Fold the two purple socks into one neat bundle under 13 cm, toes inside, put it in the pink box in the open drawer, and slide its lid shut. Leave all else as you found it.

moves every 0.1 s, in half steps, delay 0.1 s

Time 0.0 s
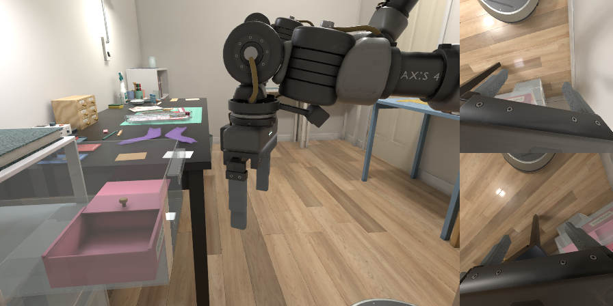C518 R517529439500600500463500407110e593488445 L508548342500600500463500407110e584501327

hold
R504500505503492509500 L496484501503500514500
R510502511512480526500 L490458502507500538500
R523502517519468534500 L495438508508506546500
R537502520523456534500 L505432519505516537500
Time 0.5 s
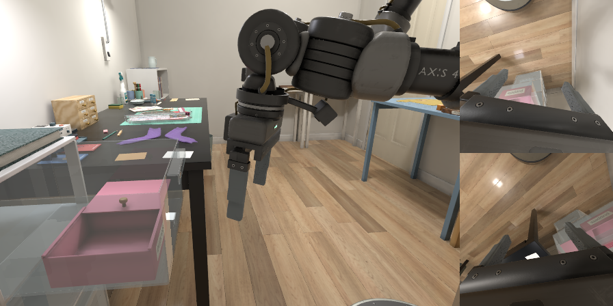C518 R518529440489599505471501404110e598490447 L507543342485599503463497407110e589501326

R544502522522448526500 L514446533499534522500
R547506523521446516500 L517470541492550514500
R546506521519446506500 L521490546488560507500
R548506521518446498500 L524498549487562505500
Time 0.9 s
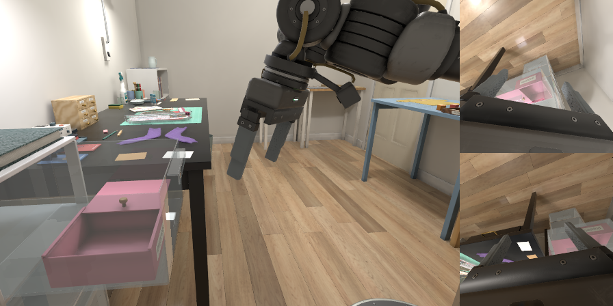C518 R527530445471595512505514401110e614496458 L510534349472596507441489420110e597501326

R551504522517446494500 L529500551489562504500
R553506523517448494500 L529500551487562505500
R554506520517448494500 L529498551485562506500
R553506521516448492500 L527498550483562506500
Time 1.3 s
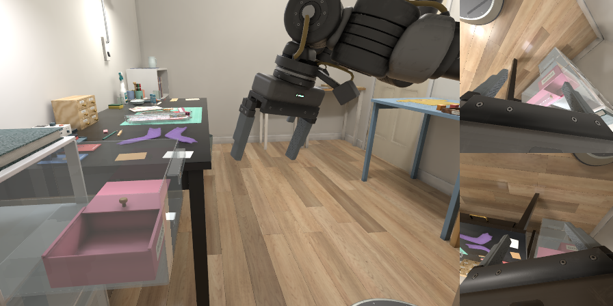C518 R538531449469594512541525412110e626499460 L515533359472596510414480454110e600501327

R553506521516446490500 L527500550483562506500
R553508521516446490500 L527500550483562506500
R552508519515448488500 L529500549482562504500
R552506519514450486500 L531500548481562501500
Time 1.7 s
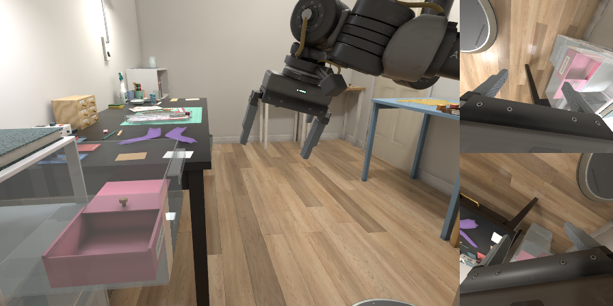C518 R548532453471595511572529437110e637501456 L521533369473596511404473497110e599501323

R547506517509456484500 L527500543484554497500
R537504514505462485500 L522500537488542496500
R524504508502476489500 L513500523492526496500
L505500509496512500500
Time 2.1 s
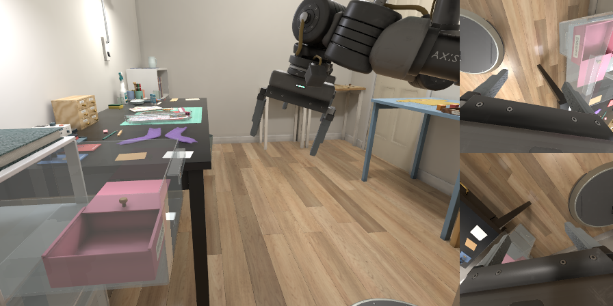C518 R557533457477597508589524462110e643501447 L526533377477597509409475533110e597501327

R502500499501498497500
hold
hold
E503499
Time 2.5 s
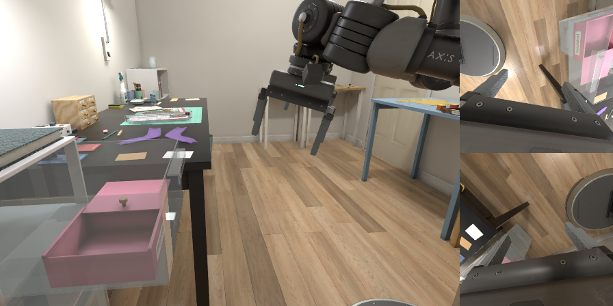C518 R557533456479597508591523464110e643501446 L526533378477597509410476536110e596501328

E518491
E538480
E551473
E544476
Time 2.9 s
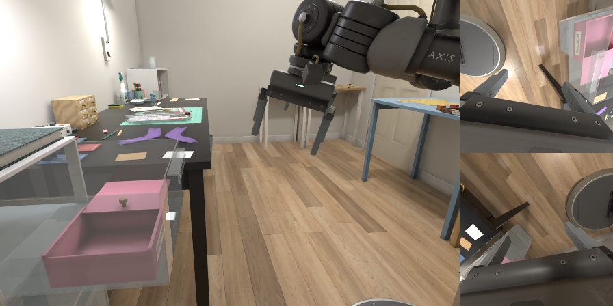C518 R557533457479597508591523464110e643501446 L526533378477597509410476536110e596501328

hold
hold
hold
hold
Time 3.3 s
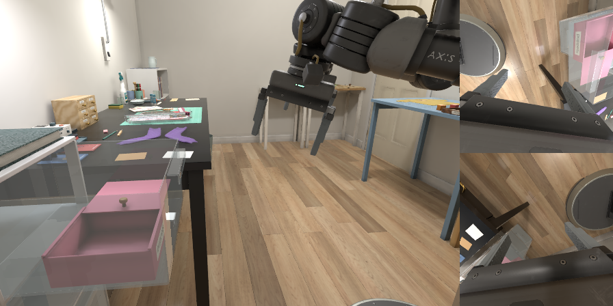C518 R557533457479597508591523464110e643501446 L526533378477597509410476536110e596501328

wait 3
B501500497
B503500489
B505500478
R500500502 B508500467
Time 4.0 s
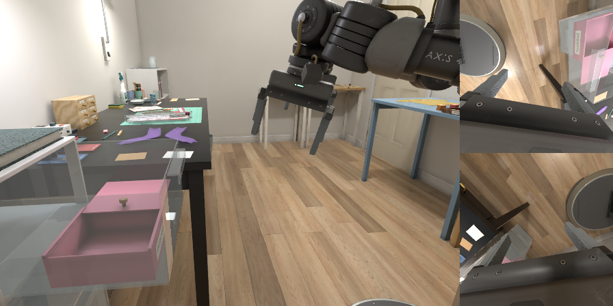C518 R558533458479597509590523463110e643501446 L526533379477597509410476537110e595501329

R501500504 B511500457
R501502504 B513499448
L499500502 B515499440
B516499435
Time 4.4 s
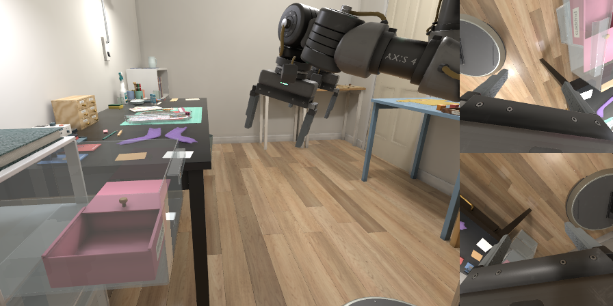C518 R565533469480597511585523452110e648501446 L522533395479597512416476548110e585501336

L501500502 B517499430
B518499425
R503500501 B519498423
L501500502 B520498422
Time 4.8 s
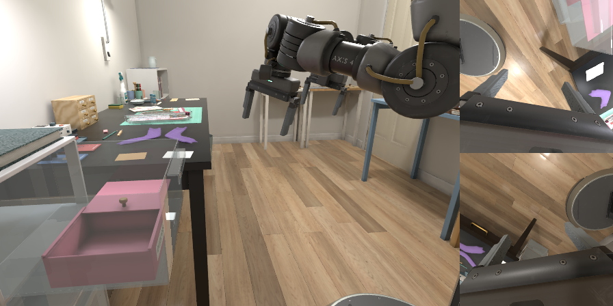C518 R579533485483597515573523435110e655501445 L522533422482597516428476565110e570501351

B520498424
B518499427
B517499429
B516499434
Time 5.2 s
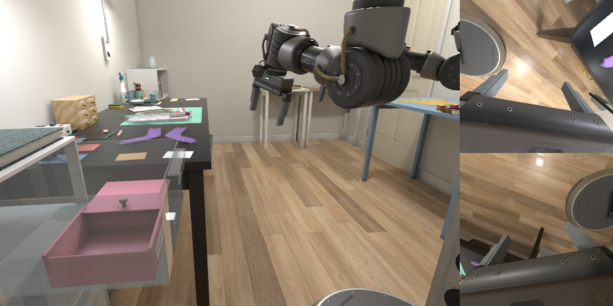C518 R598533500487597519555523420110e662501443 L527533452486597520445476580110e558501371

B515499442
B513499449
R497498500 L498500499 B511499457
B508499467
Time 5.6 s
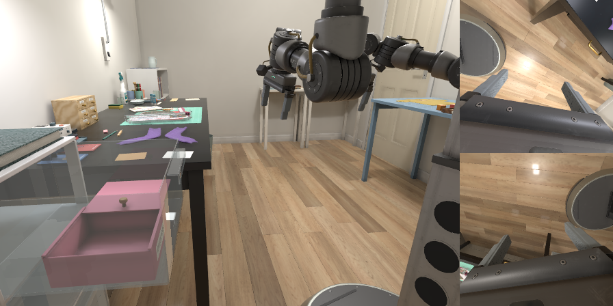C518 R615533508491597521540523411110e668501440 L537533474490597522460476589110e551501389

B505499478
R499500497 B503500489
L499498494 B503500497
R498500499 B508500500
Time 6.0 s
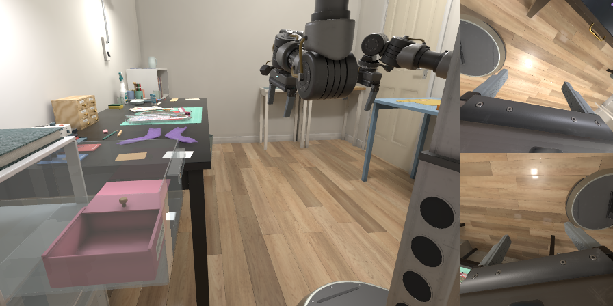C518 R621533510492597522533523408110e669501438 L541533481492597523467476591110e550501396

B516500501
L498502506 B524500501
B531500501
B539500502
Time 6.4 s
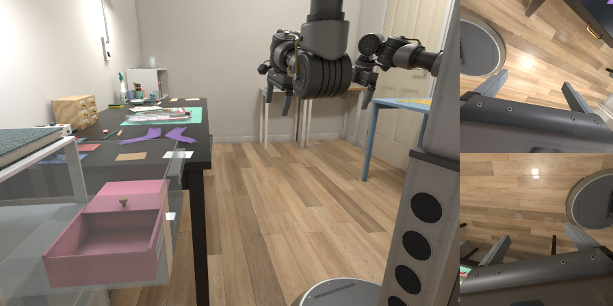C518 R619533515492597522533523408110e668501444 L539533487492597523467476591110e548501402

B546500502
B551500501
B556500501
B561500501
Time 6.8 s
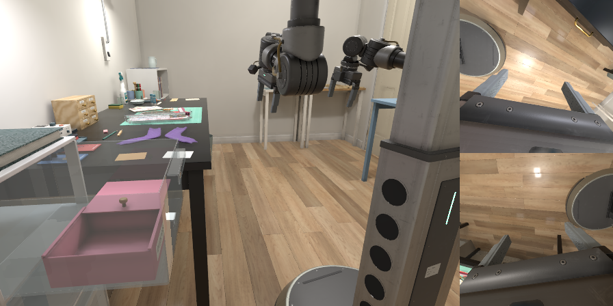C518 R613533534492597522533523408110e661501463 L533533505492597523467476591110e541501420

B565500500
B568500500
B570500500
B571500500
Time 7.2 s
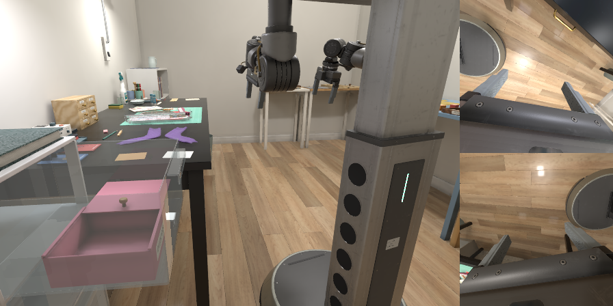C518 R603533560492597522533523408110e651501489 L523533532492597523467476591110e532501446

B569500500
B569500500
B567500500
B564500500
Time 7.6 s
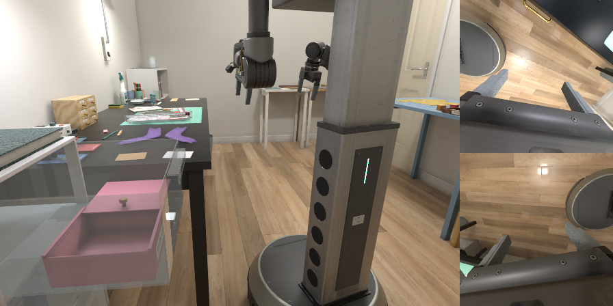C518 R592533590492597522533523408110e641501519 L512533561492597523467476591110e521501476

B560500500
B556500500
B551500500
B546500500
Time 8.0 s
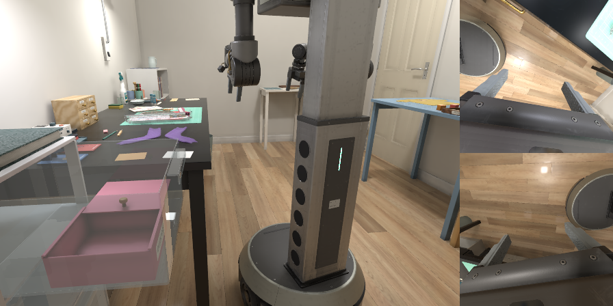C518 R583533615492597521533523408110e632501544 L503533587492597522467476591110e512501501

B539500500
B531500500
B524500500
B516500500
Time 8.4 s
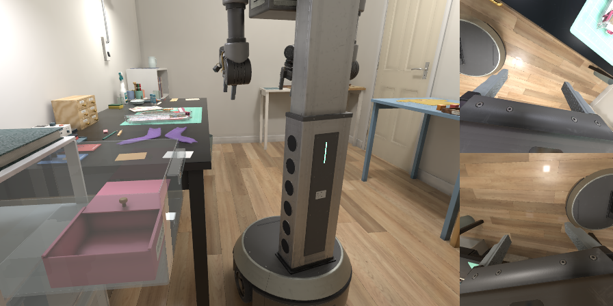C518 R577534632492597521533523408110e626501560 L497533603492597522467476591110e506501518

B508500500
B503500502
B502500507
B505500515
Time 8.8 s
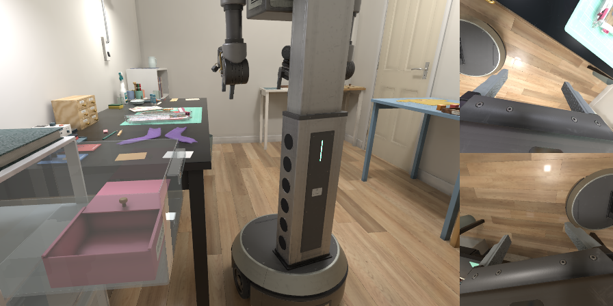C518 R575533636492597521534523409110e624501565 L495533607492597522467476591110e505501522

B508500524
B511500532
L496502502 B513500539
R497500500 B515501546
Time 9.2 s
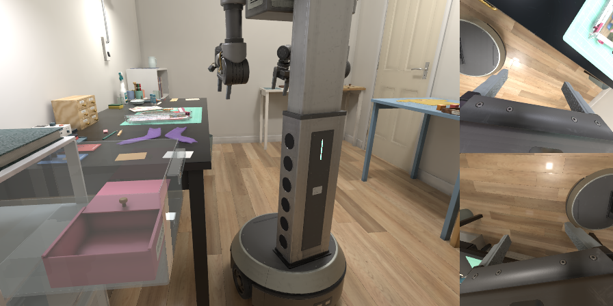C518 R567533639491597521540523411110e620501572 L489533605490597522461476589110e504501520

L500500497 B517501553
B519501559
B521501563
B523501569
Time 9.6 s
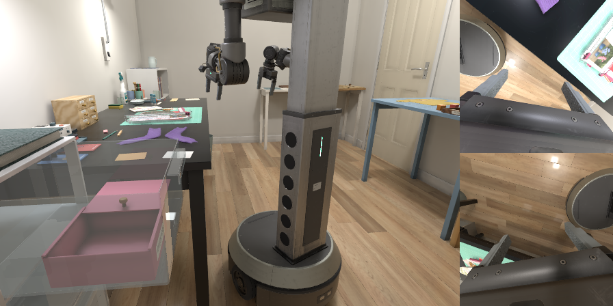C518 R546533644487597519553523418110e610501586 L475533598487597520447476581110e503501517

R497500500 B524502573
L499500498 B525502576
B527502579
B527502580
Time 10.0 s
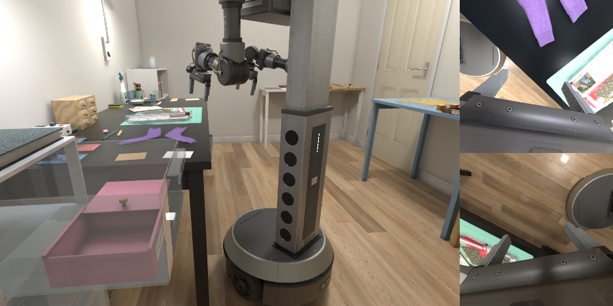C518 R516533646483597516570523432110e591501603 L457533585483597517431476568110e502501512

B527502582
B527502584
B527503582
B527503581
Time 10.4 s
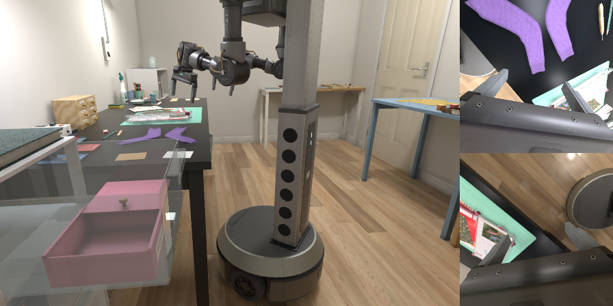C518 R483533639480597511584523451110e566501616 L440533566479597512416476549110e503501506

B526502576
B525502574
B524502571
B523502568
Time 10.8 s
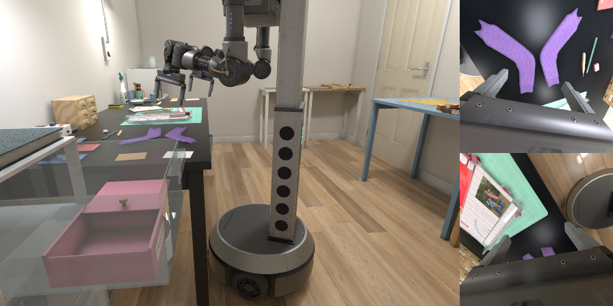C518 R453533625478597506594523473110e539501623 L429533544477597506407476527110e504501501

B521502563
B519502557
B517502551
B515501543
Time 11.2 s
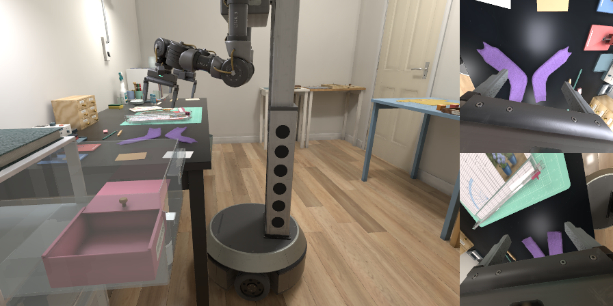C518 R431533609477597502597523492110e516501624 L425533524476597502403476508110e507501498

B513501537
R501500502 B510501531
L499500502 B507501524
B505501517
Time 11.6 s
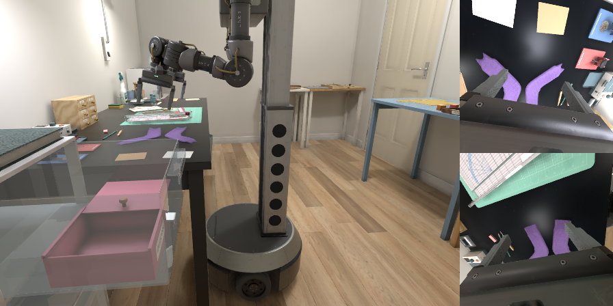C518 R420533597477597499597523504110e503501622 L424533512476597499403476496110e508501496

R503498503 B503501509
hold
hold
R500500500
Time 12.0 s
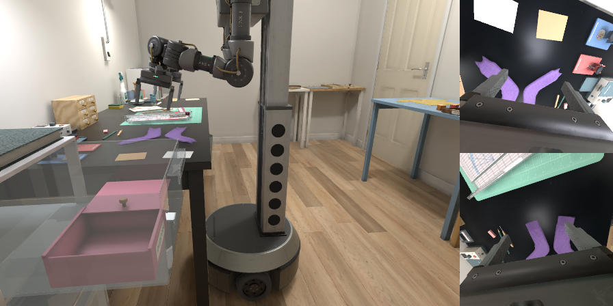C518 R418533594477597498597523507110e500501622 L424533509476597498403476493110e508501495

hold
hold
hold
hold
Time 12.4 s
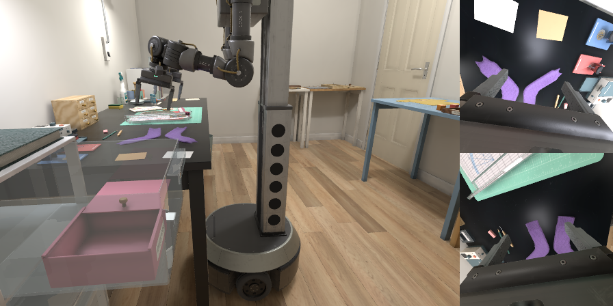C518 R418533594477597498597523507110e500501622 L424533509476597498403476493110e508501495

R498502499500500500488 L497502501500500500489 B500500500
R489516488499506497500 L480516510499506496500
R476536476500512494467 L457534522499512491470
R460558460500520487500 L430552536500518487500
R450574452497524482470 L413566543499522485460
